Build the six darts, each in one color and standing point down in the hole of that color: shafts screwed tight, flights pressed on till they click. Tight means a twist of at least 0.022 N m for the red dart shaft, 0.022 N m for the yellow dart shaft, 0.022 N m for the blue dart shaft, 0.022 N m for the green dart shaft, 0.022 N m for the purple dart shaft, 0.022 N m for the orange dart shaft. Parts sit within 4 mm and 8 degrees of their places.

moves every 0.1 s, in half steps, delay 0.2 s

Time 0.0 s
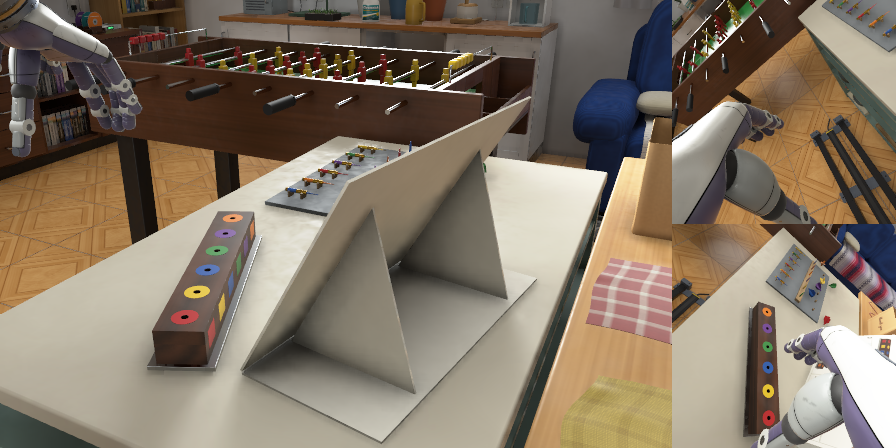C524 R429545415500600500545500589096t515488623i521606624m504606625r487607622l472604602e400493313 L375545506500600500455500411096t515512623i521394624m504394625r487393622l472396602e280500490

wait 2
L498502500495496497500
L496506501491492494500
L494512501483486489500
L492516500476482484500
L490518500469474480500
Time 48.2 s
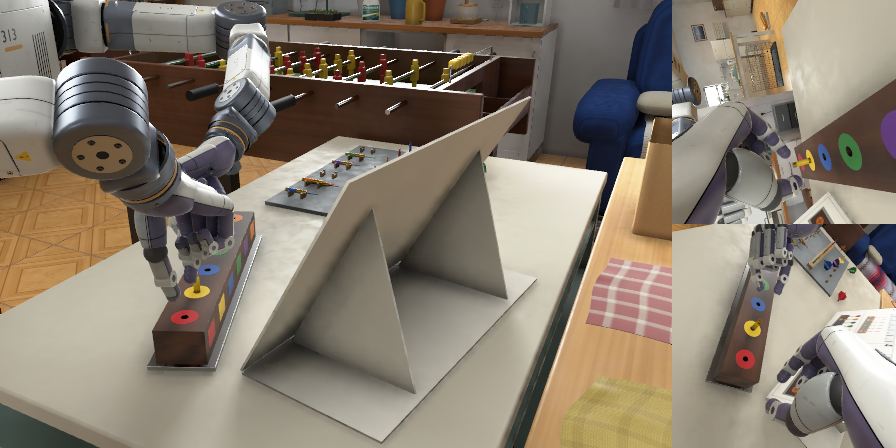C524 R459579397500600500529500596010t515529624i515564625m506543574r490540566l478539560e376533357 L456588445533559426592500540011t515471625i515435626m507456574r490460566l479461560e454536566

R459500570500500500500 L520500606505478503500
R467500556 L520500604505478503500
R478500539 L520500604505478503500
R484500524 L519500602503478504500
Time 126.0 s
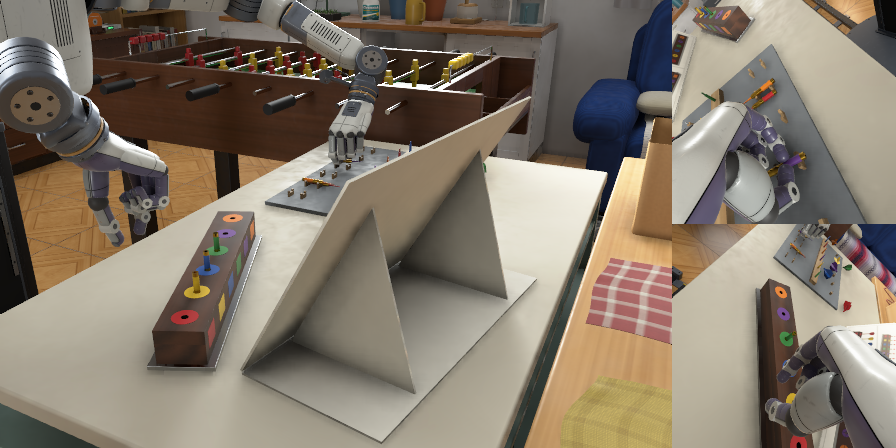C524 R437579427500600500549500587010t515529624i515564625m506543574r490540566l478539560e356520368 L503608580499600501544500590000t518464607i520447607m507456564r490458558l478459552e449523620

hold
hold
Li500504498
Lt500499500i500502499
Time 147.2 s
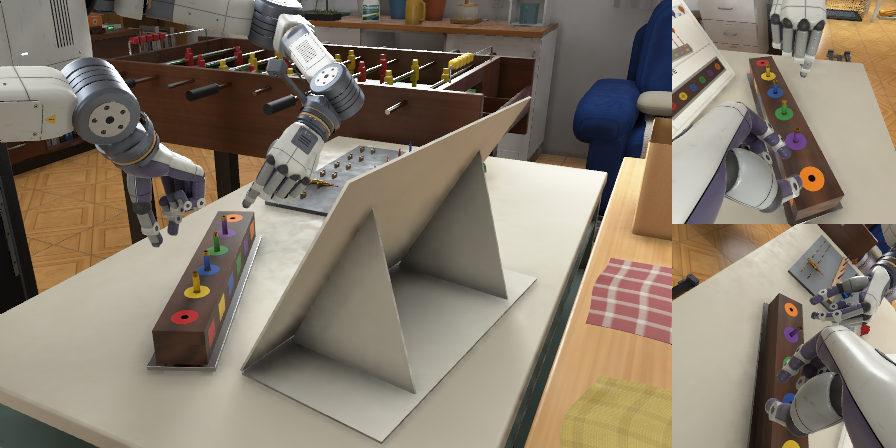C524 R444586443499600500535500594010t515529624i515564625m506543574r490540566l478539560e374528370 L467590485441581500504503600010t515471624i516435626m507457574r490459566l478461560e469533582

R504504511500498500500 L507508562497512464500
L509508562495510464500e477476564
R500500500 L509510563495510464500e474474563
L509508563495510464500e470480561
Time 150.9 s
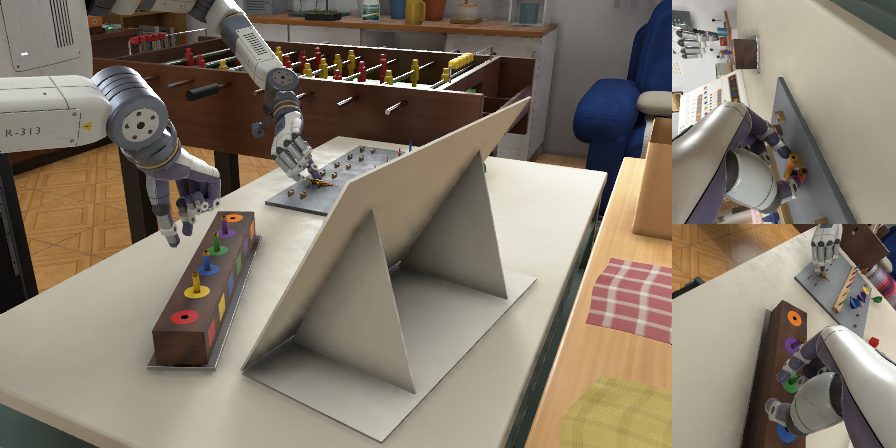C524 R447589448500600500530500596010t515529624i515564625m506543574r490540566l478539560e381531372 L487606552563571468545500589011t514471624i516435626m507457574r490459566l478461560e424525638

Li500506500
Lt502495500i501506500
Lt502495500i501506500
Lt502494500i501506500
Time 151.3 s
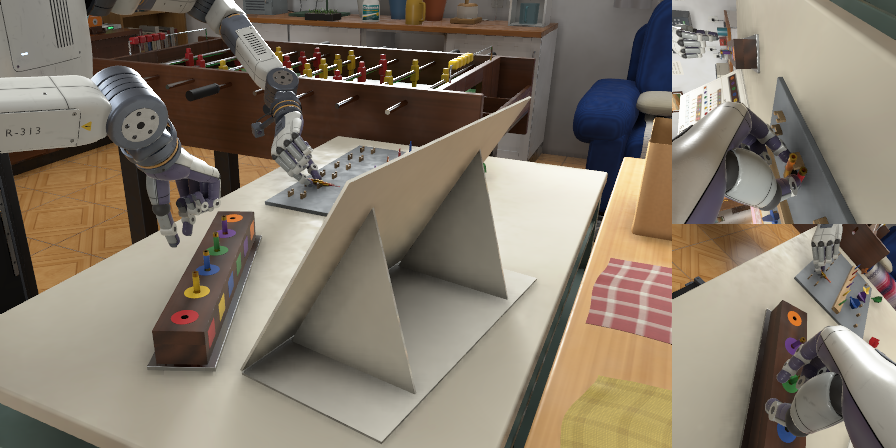C524 R447589448500600500530500596010t515529624i515564625m506543574r490540566l478539560e381531372 L487606552563571468545500589006t513469624i516441626m507457574r490459566l478461560e424525638

Lt502493500
Lt502492499i500501499
L500500498i500501499
L500496500t503492498i501509498m500500499r500500499l500500499
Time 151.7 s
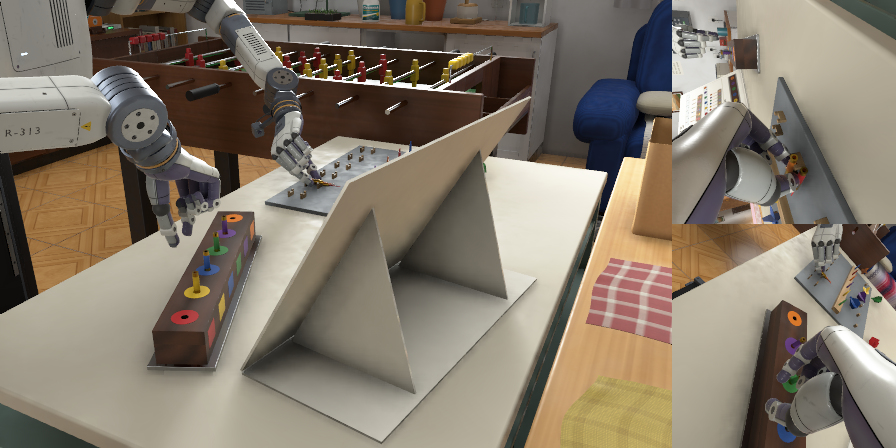C524 R447589448500600500530500596010t515529624i515564625m506543574r490540566l478539560e381531372 L487606552563571468545500589001t512467625i516445627m507457574r490459566l478461560e424525638

L500488498t503491497i501511497m500500497r500500497l501500497
L500474498
L500468500t502494498i501507498m500500497r500500497
L500470502m500500497r500500497l500500498
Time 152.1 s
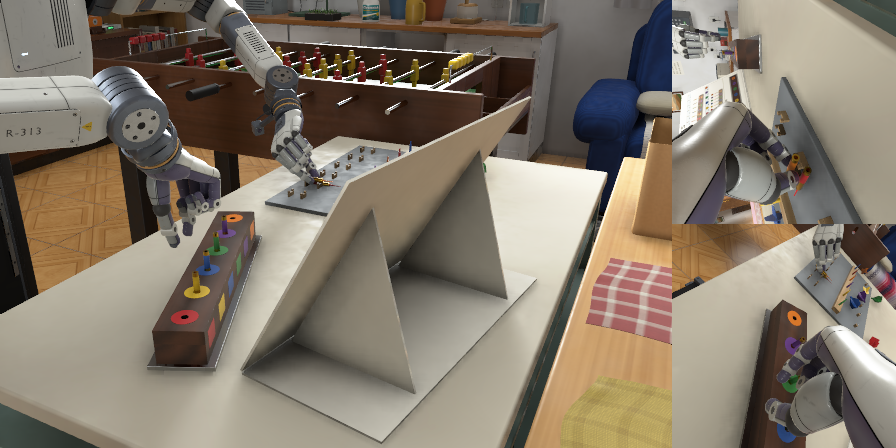C524 R447589448500600500530500596010t515529624i515564625m506543574r490540566l478539560e381531372 L487604552563571468545500589000t513465625i516447626m507456572r490459564l479461558e423524638

L500478500
Lm500500498r500499498l500499498
hold
hold
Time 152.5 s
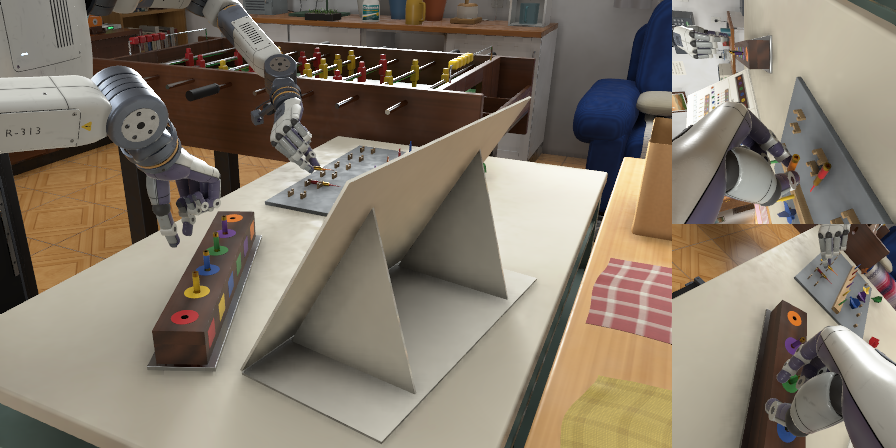C524 R447589448500600500530500596010t515529624i515564625m506543574r490540566l478539560e381531372 L486599552563571468545500589000t514465625i516447626m507456569r490460561l479461556e422522639

L499492494501500504500
L495484487504500507500
L490470473507498515500
L486458462511496522500
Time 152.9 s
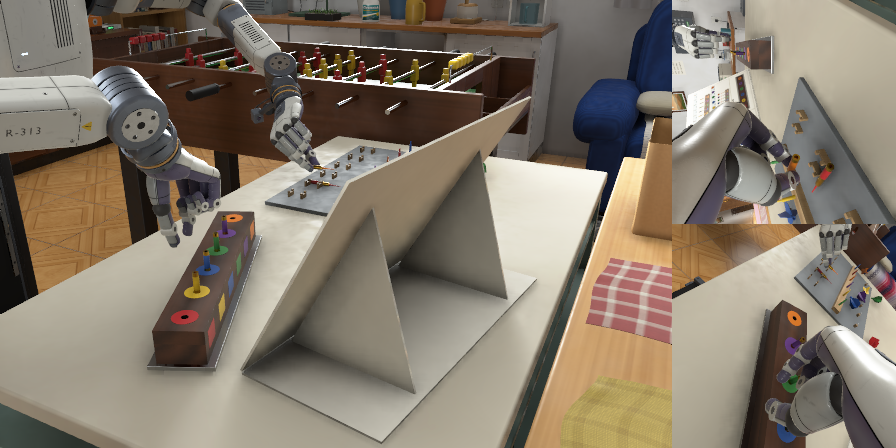C524 R447589448500600500530500596010t515529624i515564625m506543574r490540566l478539560e381531372 L486598551562572468545501589000t514465625i516447626m507456568r491459560l479460555e422521639

L486444452514496528500t500494498
L483438446515494532500
L482442442515492534500
L482450442517492535500
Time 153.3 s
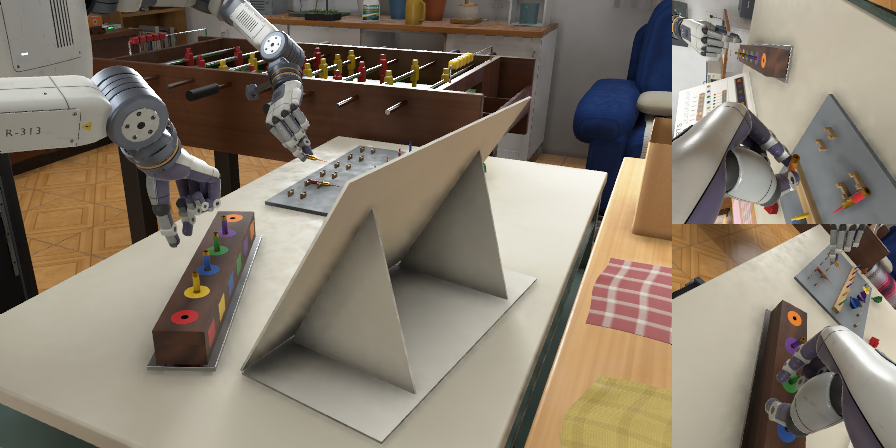C524 R447589448500600500530500596010t515529624i515564625m506543574r490540566l478539560e381531372 L483589544550583475543500590000t513465625i516447626m507456568r491459560l479460555e425520638

L484462442516494536500
L482474444516494536500
L482488444515494534500
L482494442513494534500
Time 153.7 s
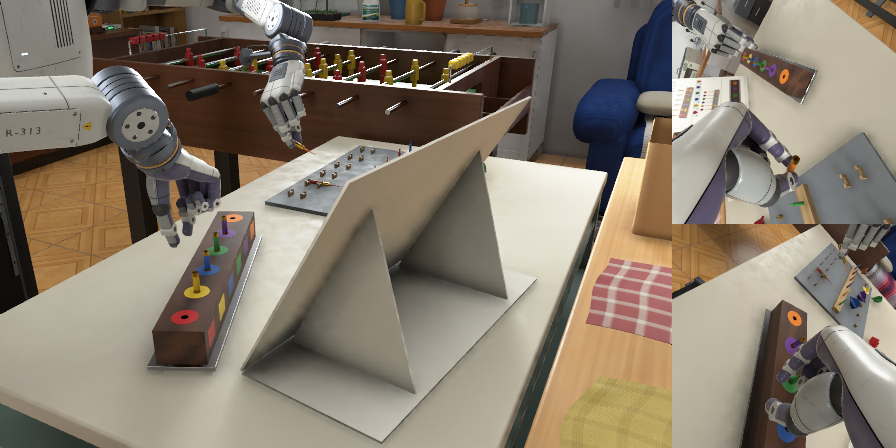C524 R447589448500600500530500596010t515529624i515564625m506543574r490540566l478539560e381531372 L479580532529595487539500592000t512465624i516447626m507456568r491459560l479460555e437521631

L482498442513492534500
L482500442513494534500
L482500442513494534500
L482500444511494534500
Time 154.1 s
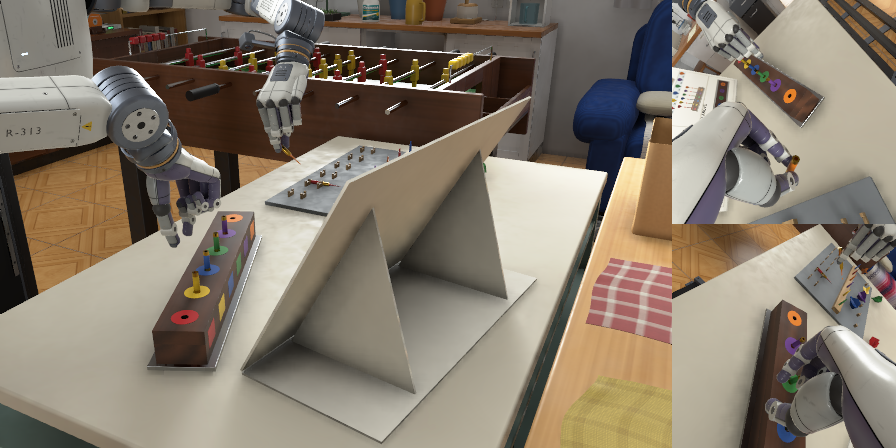C524 R447589448500600500530500596010t515529624i515564625m506543574r490540566l478539560e381531372 L474579521506600498534500594000t512465624i516447626m507456568r491459560l479460555e450522619

L485500446511494534500
L485502446511494534500
L482504444511494534500t502494499
L482506442511494534500e531512432
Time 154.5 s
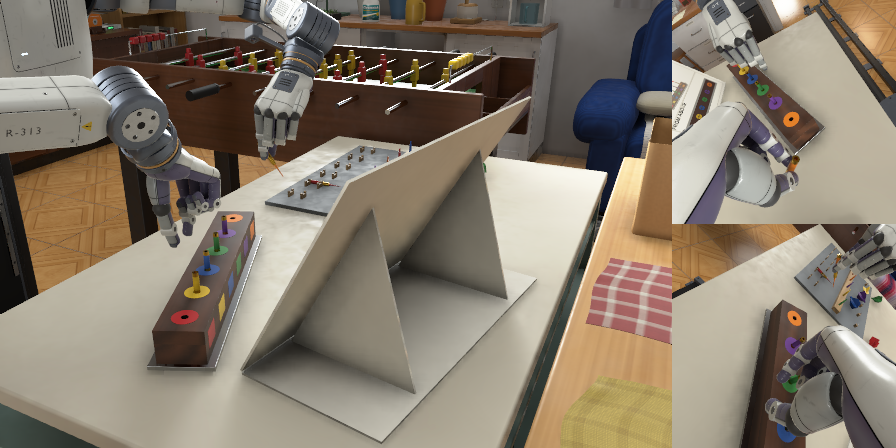C524 R447589448500600500530500596010t515529624i515564625m506543574r490540566l478539560e381531372 L470579510480598507531500595000t512465624i516447626m507456568r491459560l479460555e460524606

L482510442509494535500
L482514444509494535500
L483518446509494535500
L483518448509494535500
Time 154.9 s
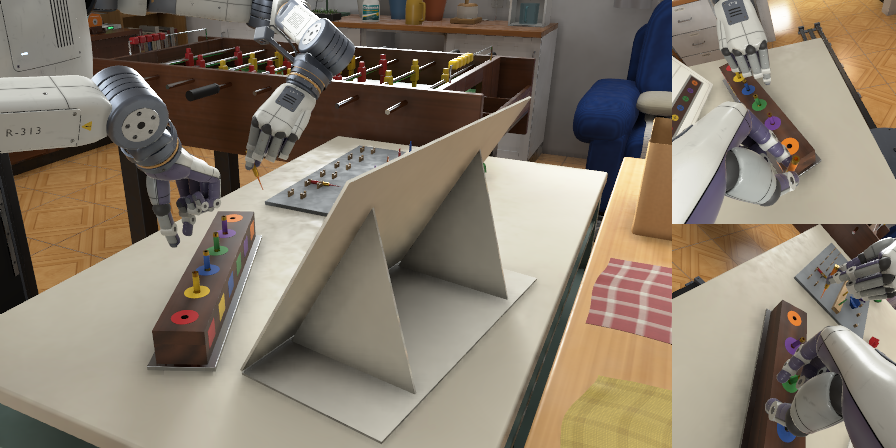C524 R447589448500600500530500596010t515529624i515564625m506543574r490540566l478539560e381531372 L465581498456589512527500596000t513466625i516447626m507456568r491459560l479460555e466527592

L484518452508494531500
L486516460507494525500
L490510469504496520500e503512465
L494506481502498512500e503506475
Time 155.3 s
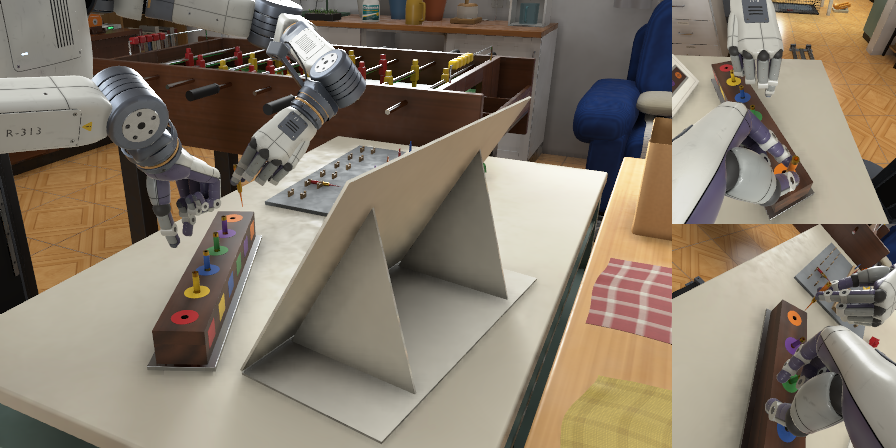C524 R447589448500600500530500596010t515529624i515564625m506543574r490540566l478539560e381531372 L461583489438577515523499597000t513466625i516447626m507456568r491459560l479460555e469534579

L498504492501498506500
hold
hold
hold
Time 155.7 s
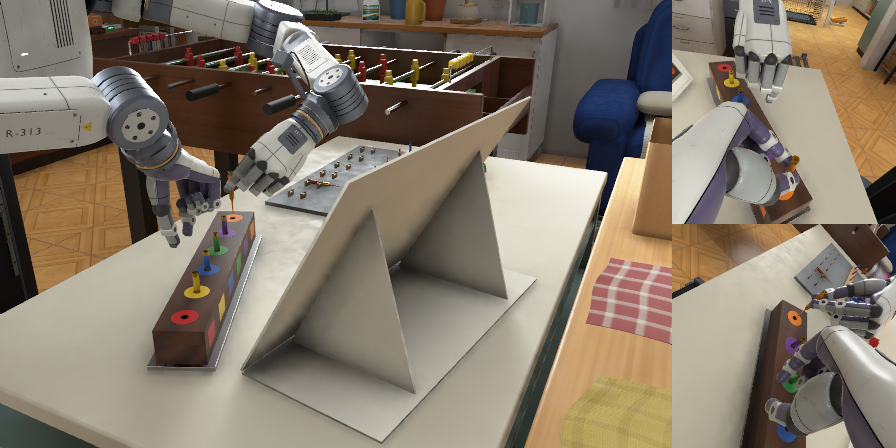C524 R447589448500600500530500596010t515529624i515564625m506543574r490540566l478539560e381531372 L459585484430569516521499598000t513466625i516447626m507456568r491459560l479460555e469537573

L500502498502500500500
L500506498504500499500
L498512498506500499500
L498516498
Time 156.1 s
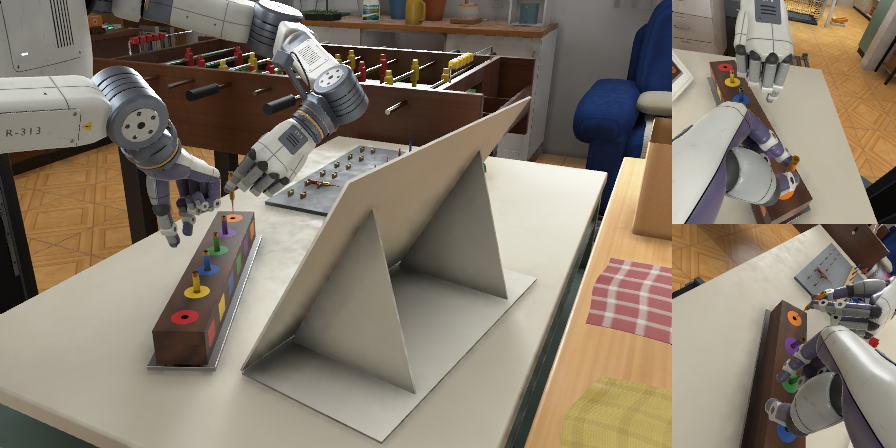C524 R447589448500600500530500596010t515529624i515564625m506543574r490540566l478539560e381531372 L459585484430569516521499598000t513466625i516447626m507456568r491459560l479460555e469537573

L500520498502502498500
L500520500
L500516500
L500510500
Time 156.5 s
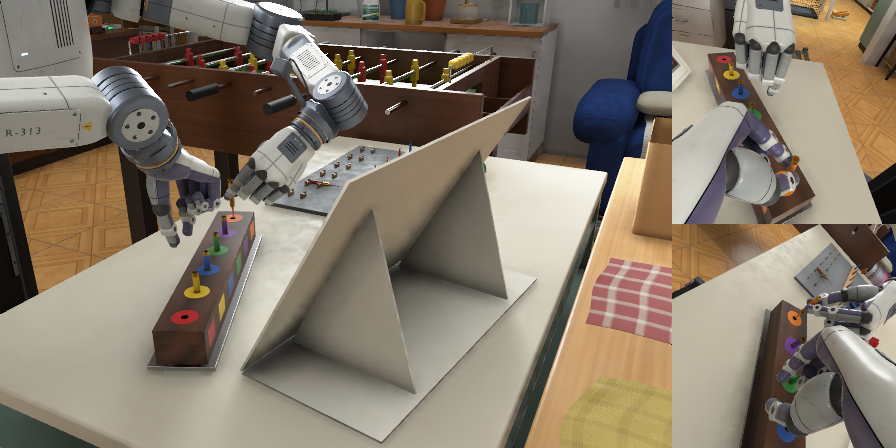C524 R447589448500600500530500596010t515529624i515564625m506543574r490540566l478539560e381531372 L459588484431570518522496598000t513466625i516447626m507456568r491459560l479460555e469538572

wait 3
L500500500
L500502500
L500506500
L500508500
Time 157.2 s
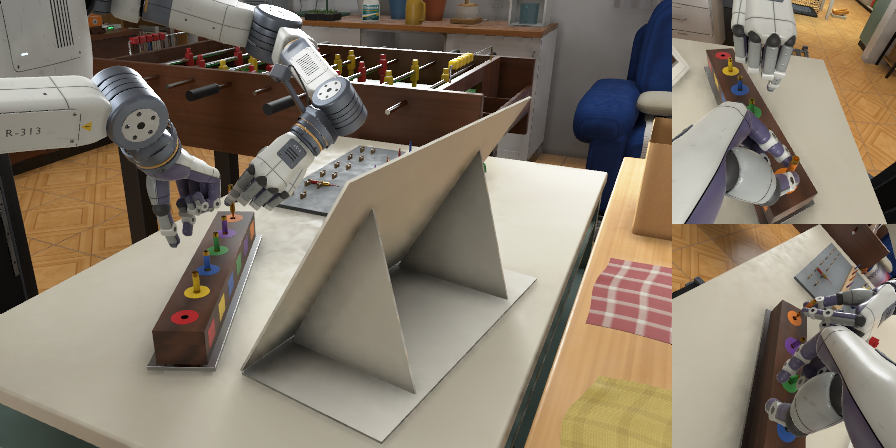C524 R447589448500600500530500596010t515529624i515564625m506543574r490540566l478539560e381531372 L459590484431570518522496598000t513466625i516447626m507456568r491459560l479460555e469539571

L500506500
L500504500
hold
L500502500
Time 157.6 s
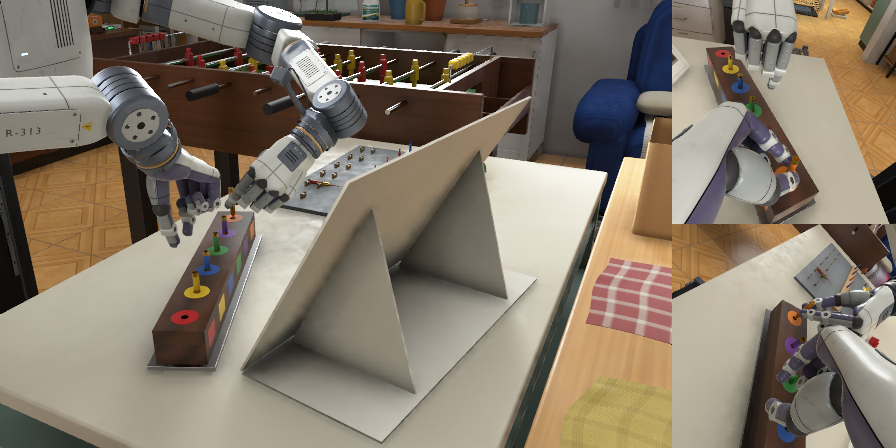C524 R447589448500600500530500596010t515529624i515564625m506543574r490540566l478539560e381531372 L459591484431570518522496598000t513466625i516447626m507456568r491459560l479460555e469540571

hold
hold
L500502500502498500500
L500504500
L500506500
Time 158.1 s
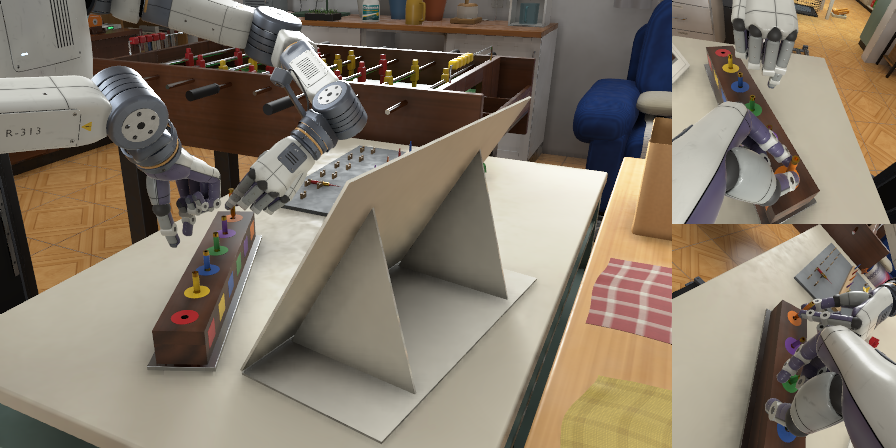C524 R447589448500600500530500596010t515529624i515564625m506543574r490540566l478539560e381531372 L459592484431570518522496598000t513466625i516447626m507456568r491459560l479460555e469540571

L500510500
L500514500502500500500
L500518500
L500516500
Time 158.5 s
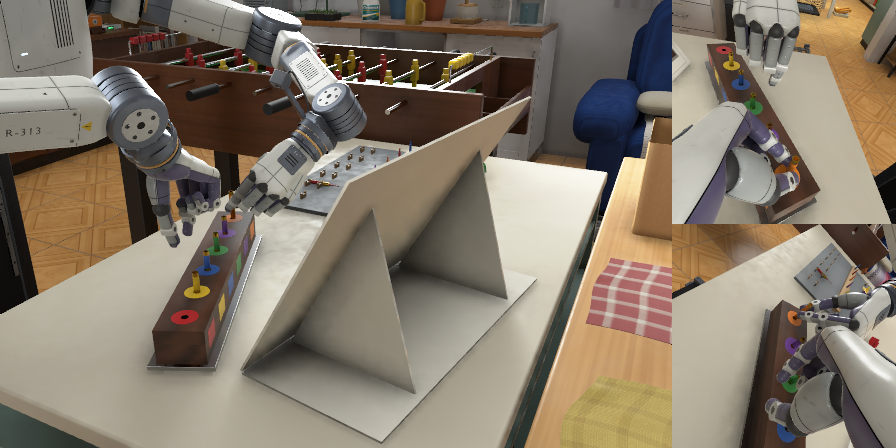C524 R447589448500600500530500596010t515529624i515564625m506543574r490540566l478539560e381531372 L459593484431570518521495598000t513466625i516447626m507456568r491459560l479460555e469540571

L500512500
L500506500
hold
hold
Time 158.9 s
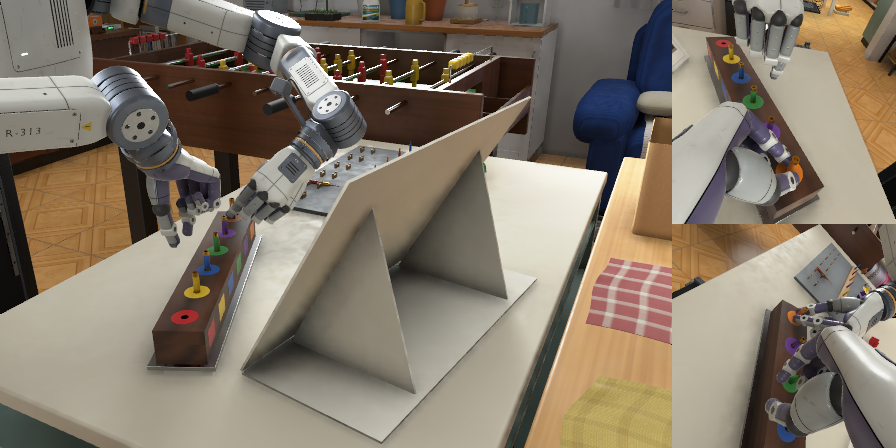C524 R447589448500600500530500596010t515529624i515564625m506543574r490540566l478539560e381531372 L459596484431570519521494598000t514466625i516447626m507456568r491459560l479460555e468542570

Lt500497499i500503499
Lt499500500i500501500
Lt500502500i500498500
Lt500505500i500496500
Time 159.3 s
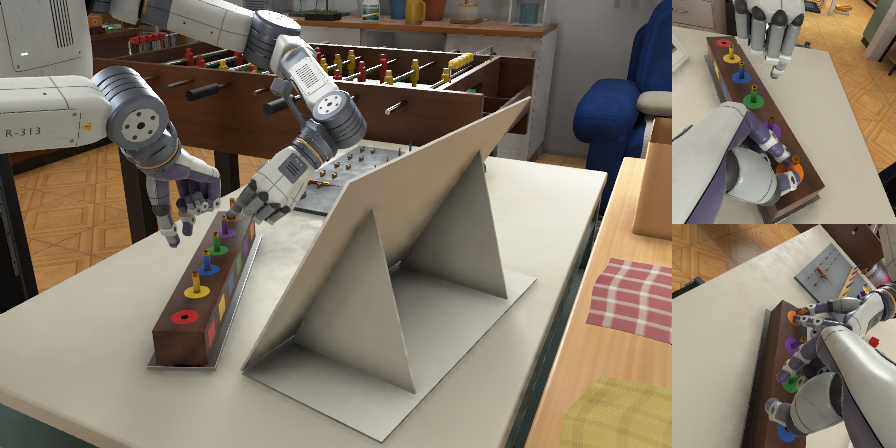C524 R447589448500600500530500596010t515529624i515564625m506543574r490540566l478539560e381531372 L460596484431570519521494598000t514466625i516447626m507456568r491459560l479460555e468542570

Lt500511499i499487499m500500502r500500501l500500501
L498504502i498486498m500500504r500501503l500500502
Lt500509499i498486498m500500502r500501504
Lt500503500i498489499m500500502r500501504l500500502
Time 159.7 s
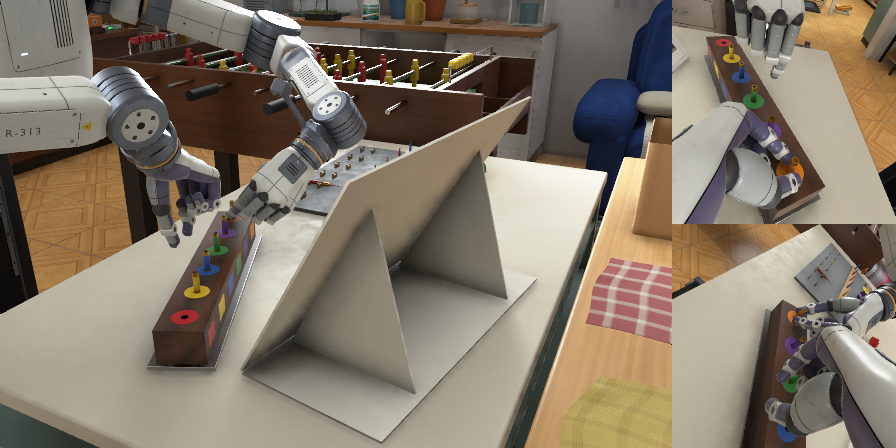C524 R447589448500600500530500596010t515529624i515564625m506543574r490540566l478539560e381531372 L459596484431570519521494598004t515469625i516444626m507456569r491459560l479460555e468542570

Lt501496500i499494501m499500503r499500503l500501503
Li499497502
Lt500495500
Li500499502m500500501
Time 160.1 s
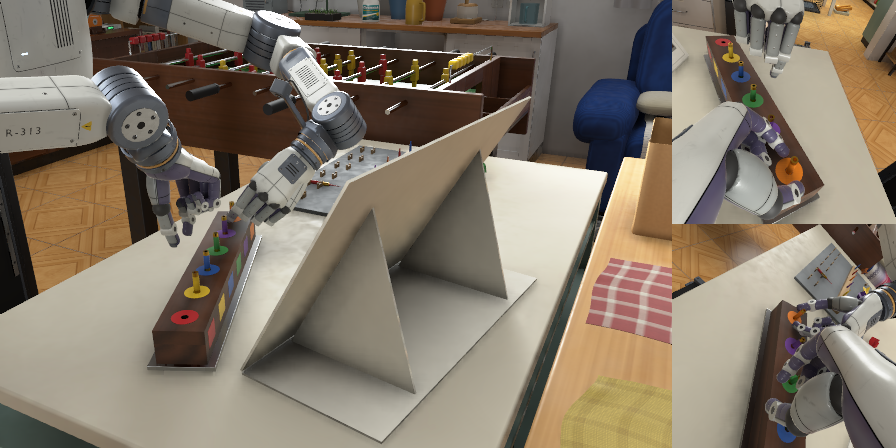C524 R447589448500600500530500596010t515529624i515564625m506543574r490540566l478539560e381531372 L459596484431570519521494598017t515476624i515433623m507457572r490460565l479460558e468542570

L500498500500500500500i500500501
L504490497i500501501
L509478496t500498500e505482497
L517462494t500495499i500504499m500500497r500500497l501500498
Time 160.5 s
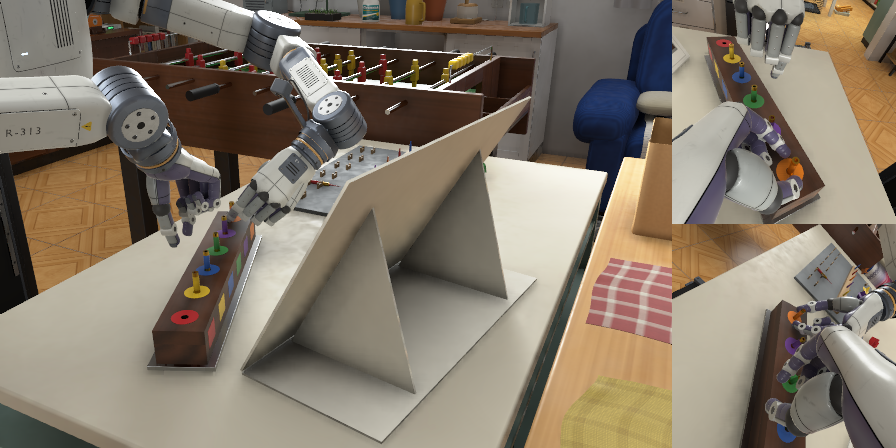C524 R447589448500600500530500596010t515529624i515564625m506543574r490540566l478539560e381531372 L460596484431570518521495598011t515472624i516434625m506457574r490460566l478461559e468542570

L520458496t500494499i500504499
L515466495t500499500i500502500m500499500r500500501l500500501
L509480496t500498500i500503500m500499500r500499500l501500500
L504492499t500504501i499498501m500500502r500500502l500500502
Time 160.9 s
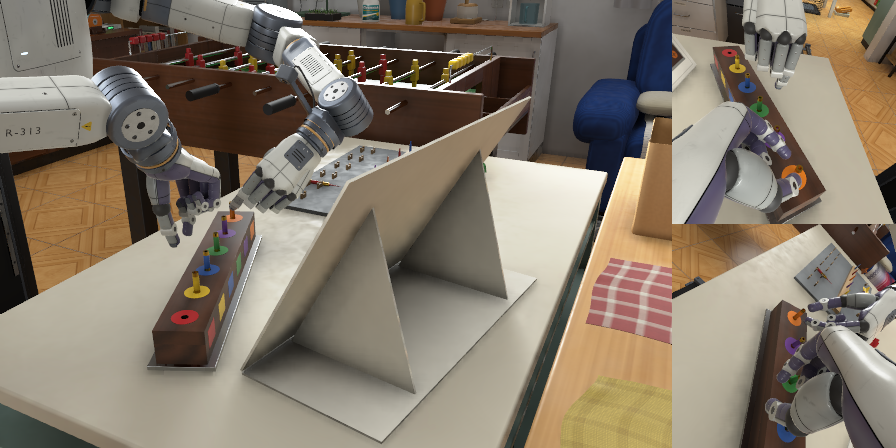C524 R447589448500600500530500596010t515529624i515564625m506543574r490540566l478539560e381531372 L462590483431570518521495598006t515468623i516437625m506457572r490460564l479461558e469538569

Lm500500502
hold
hold
L500484500
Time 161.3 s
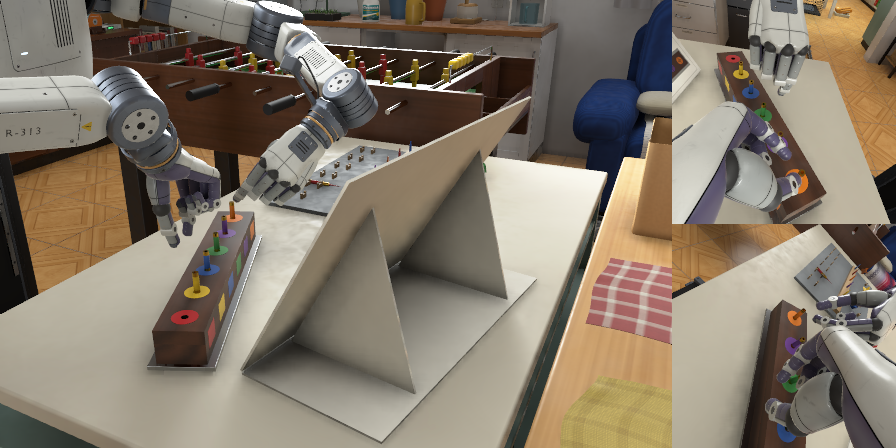C524 R447589448500600500530500596010t515529624i515564625m506543574r490540566l478539560e381531372 L464587483431570518521495598008t515469624i515437625m506457573r490460566l479461559e470537569

L500464500
L502438500e508468509
L500424500e510458508
L500432500
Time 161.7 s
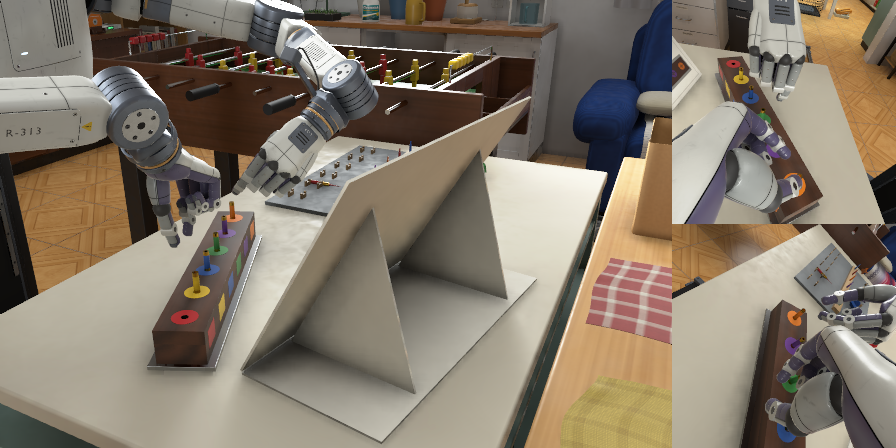C524 R447589448500600500530500596010t515529624i515564625m506543574r490540566l478539560e381531372 L464582483431570518520495598010t515471624i515436626m506456574r490460566l478461560e470536569

L500452500
L500474500
hold
hold
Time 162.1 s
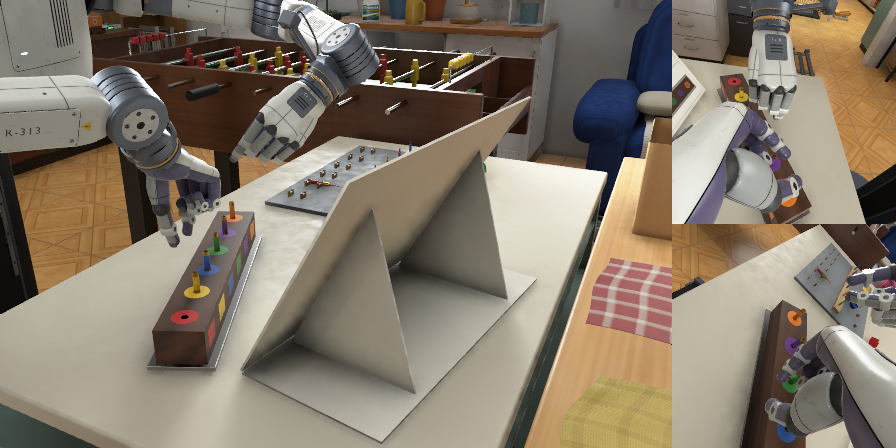C524 R447589448500600500530500596010t515529624i515564625m506543574r490540566l478539560e381531372 L464570483431570518521494598010t515471624i515436626m506456574r490460566l478461560e471529571

hold
Lt500502500i500498500
Lt500510502i500490501
Lt500520502i499480502
Lt500533500i499471500
Lt500532497i500476499
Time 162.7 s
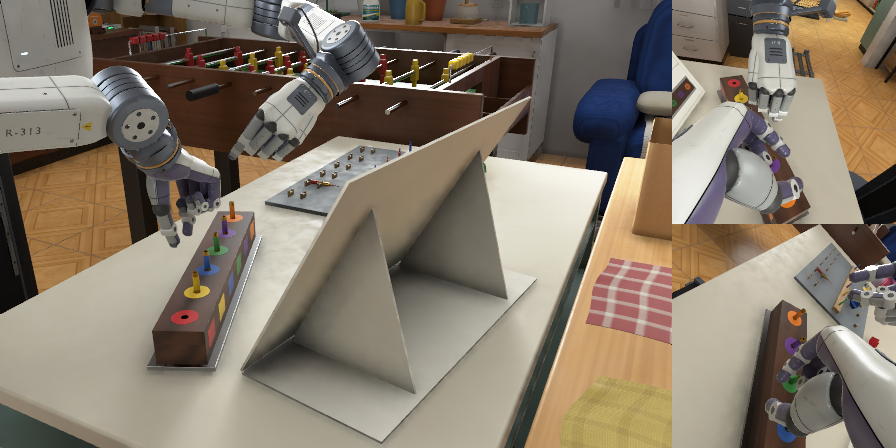C524 R447589448500600500530500596010t515529624i515564625m506543574r490540566l478539560e381531372 L464569483431570518521495598018t515476625i515430626m506456575r490460566l478461560e471528571

Li501483498
Li501490498
Lt500504499i500492498
hold
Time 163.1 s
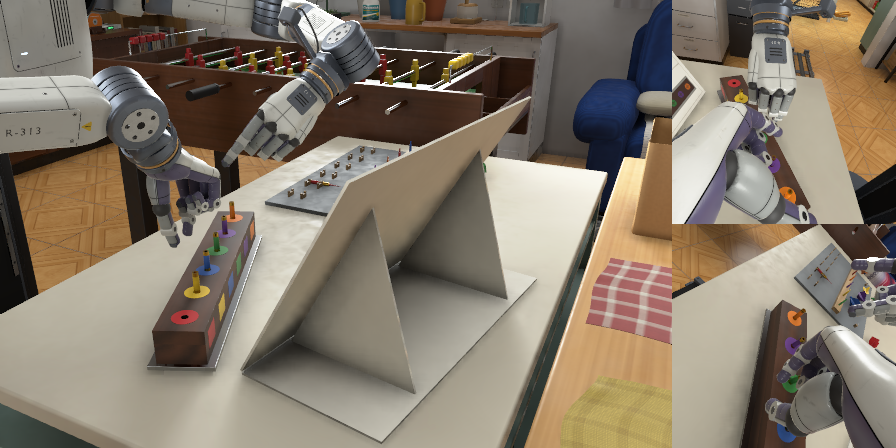C524 R447589448500600500530500596010t515529624i515564625m506543574r490540566l478539560e381531372 L464569483431570518521495598066t515509623i515401626m506456574r490460566l478461560e471528571

hold
L504504511499500496500t500496501i500503501
L509508525498502492500t500484501i500512501
L516516546495504487500t500483498
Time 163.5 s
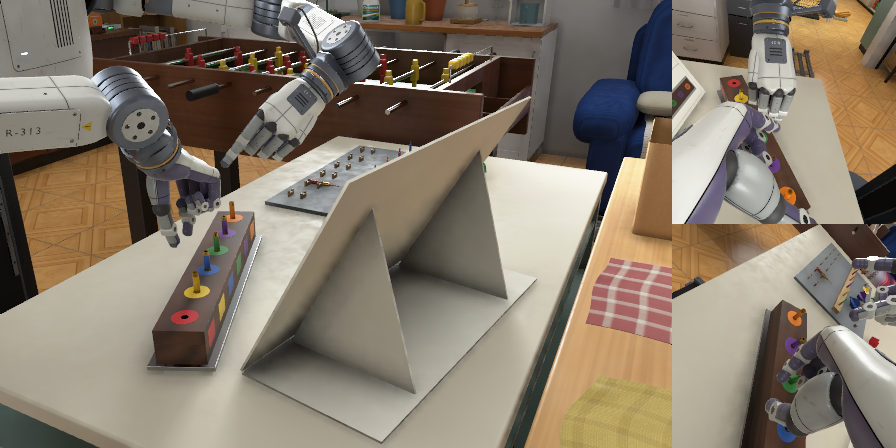C524 R447589448500600500530500596010t515529624i515564625m506543574r490540566l478539560e381531372 L464570483431570518521495598071t515512623i515396624m506456574r490460566l478461560e471528571

L522524565494508481500t500486495i500511497e489494557
L527532582491510475500t500489489i500510489e487492566
L532536594490510471500t501490485i501513482e479496578
L532538597490510471500t501488487i501511485e474498581
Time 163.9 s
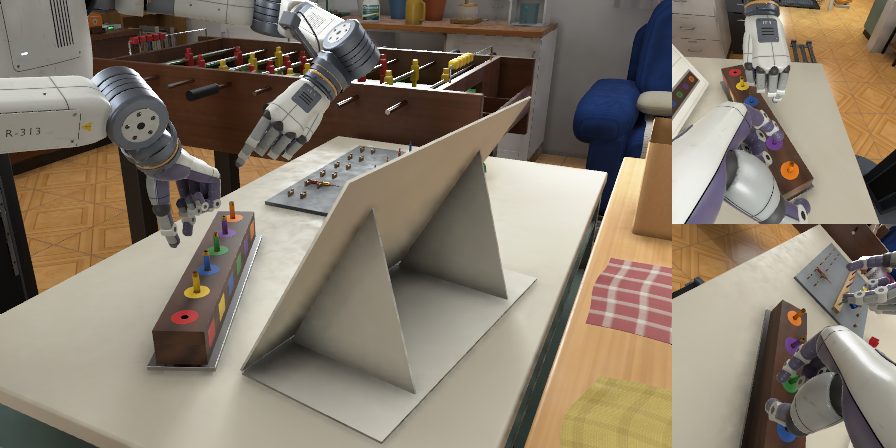C524 R447589448500600500530500596010t515529624i515564625m506543574r490540566l478539560e381531372 L468574494440578518524495597045t515493621i515411624m506456574r490460566l478461560e470528579

L533538599490512471500t502487492i502510492e470498580
L532538597490512471500i501510498e465502577
L532538597488512472500t501489499i501512500e461500576
L533538599488512470500t500501500i500500499m500500499
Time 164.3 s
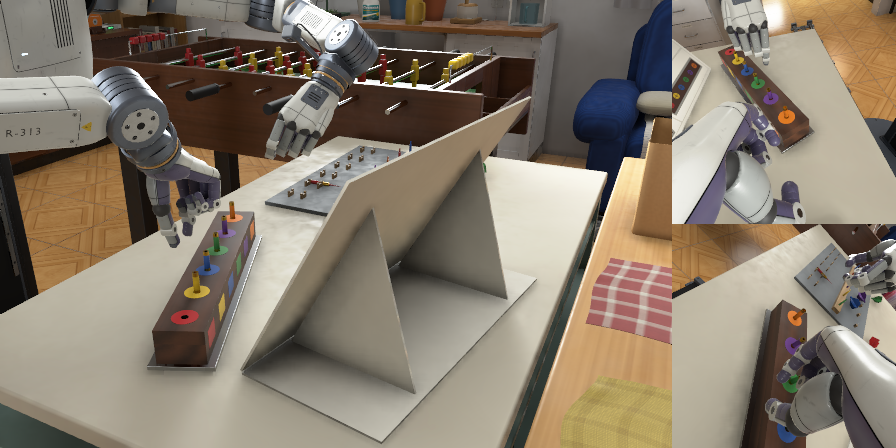C524 R447589448500600500530500596010t515529624i515564625m506543574r490540566l478539560e381531372 L475582514459590516530497595023t516479607i517426608m506456574r490460566l478461560e465527595

L531538600488510470500t500500499i500500499m500500497r500500497l500500498
L531538600486510472500t500498500i500504500m500501500r500500501l501500500
L530540598486512474500t500498500i500504501m500500501r500500501
L531536590486510474500t500497501i500504501
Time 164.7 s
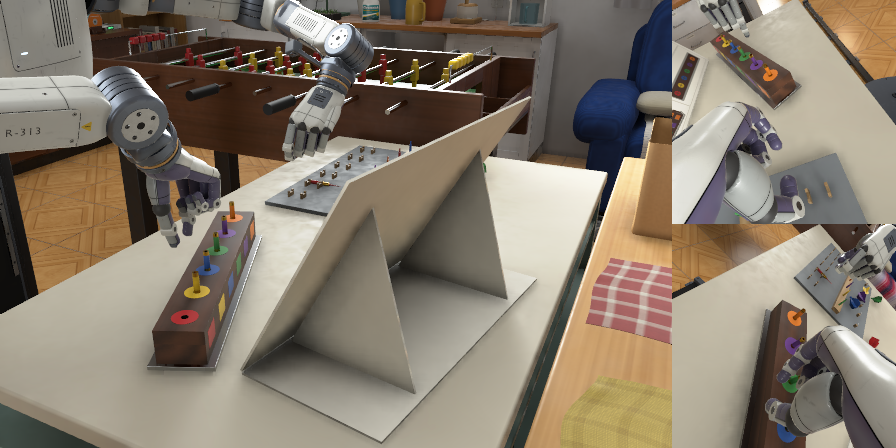C524 R447589448500600500530500596010t515529624i515564625m506543574r490540566l478539560e381531372 L482590534480597509537499593017t517475606i517430607m506456573r490460565l478461559e456528611

L526532578489508478500i500501500e460494543
L518522558492506483500t500498499i500503499m500500499r500500499l500500499
L511514534496504491500t500498500i500502500m500500501r500500499l500501500
L505506515t500500499i500503499m500500499l500500499
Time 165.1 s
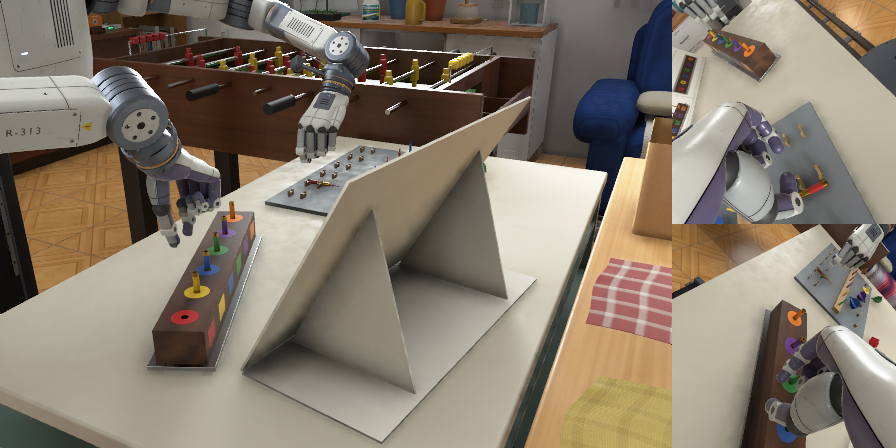C524 R447589448500600500530500596010t515529624i515564625m506543574r490540566l478539560e381531372 L489597551497600501543500590011t517472607i517435608m506456574r490460566l479461559e446528622

L503502504500500498500t501499500i500501500m500500501r500500501l500500501
L500500500i500502499m500500499r500499500l500499500
Lt500500501i500500501m500500501r500500501l500500501
Lt500499500
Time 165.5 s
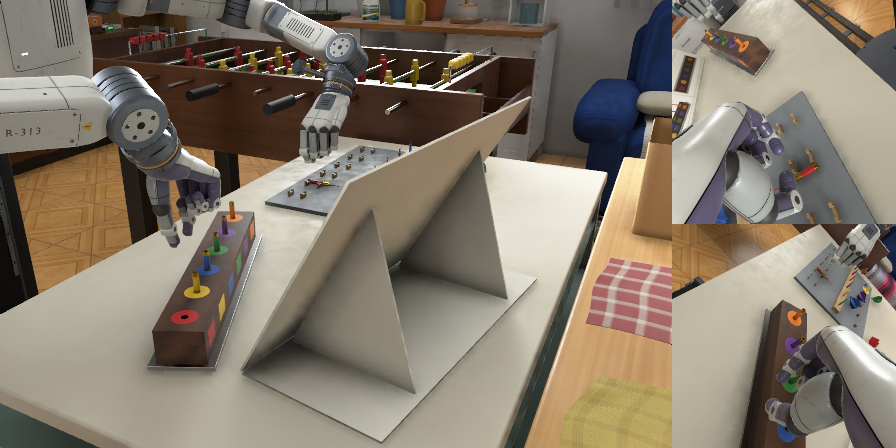C524 R447589448500600500530500596010t515529624i515564625m506543574r490540566l478539560e381531372 L490599554500600500544500590009t517470606i518437607m506457574r490460566l479461559e444528624

hold
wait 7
L500508500
L500518500
L500530500
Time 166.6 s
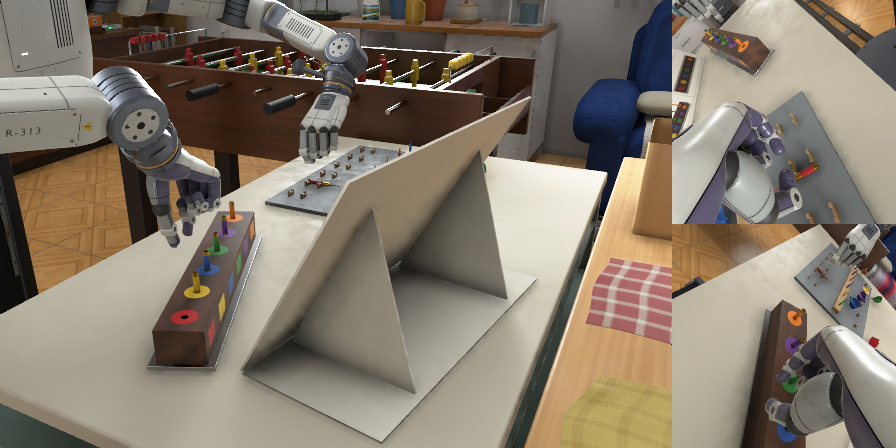C524 R447589448500600500530500596010t515529624i515564625m506543574r490540566l478539560e381531372 L490599554500600500544500590008t518469606i518437608m506457574r490460566l478461560e444528624

L502538498
L502542498
L500540500
L500530500
